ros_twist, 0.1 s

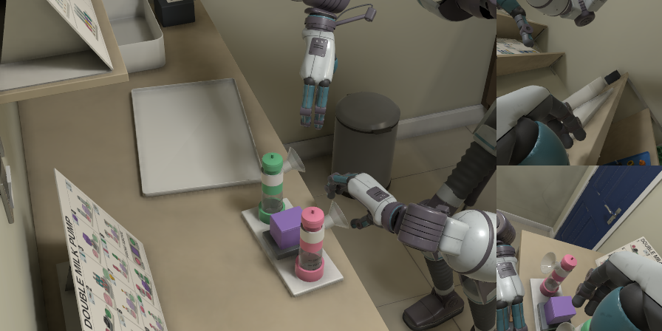R 592 -26 272, 5 0 -100, 71 70 3, 56, tips 22 20 153, 34 96 155, 9 97 155. L 554 58 40, 9 -57 -81, -14 80 -58, 62, tips 22 -16 153, 34 -99 155, 9 -99 155. Base. Camera 1371 1058 1213, -38 -67 -64, -87 50 -1

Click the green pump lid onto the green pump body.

right_twist: {linear: {x: -0.057, y: 0.002, z: 0.017}, angular: {x: 0.00, y: 0.00, z: 0.00}}
right_gripper: {position: 0.056}
right_thumb: {thumb_x: 0.000, thumb_y: 0.000, thumb_z: 0.000}
right_index: {index_x: 0.000, index_y: 0.000, index_z: 0.000}
right_middle: {middle_x: 0.000, middle_y: 0.000, middle_z: 0.000}
left_twist: {linear: {x: 0.000, y: 0.000, z: 0.000}, angular: {x: 0.00, y: 0.00, z: 0.00}}
left_gripper: {position: 0.062}
left_thumb: {thumb_x: 0.000, thumb_y: 0.000, thumb_z: 0.000}
left_index: {index_x: 0.000, index_y: 0.000, index_z: 0.000}
left_middle: {middle_x: 0.000, middle_y: 0.000, middle_z: 0.000}
cmd_vel: {linear: {x: 0.000, y: 0.000}, angular: {z: 0.00}}
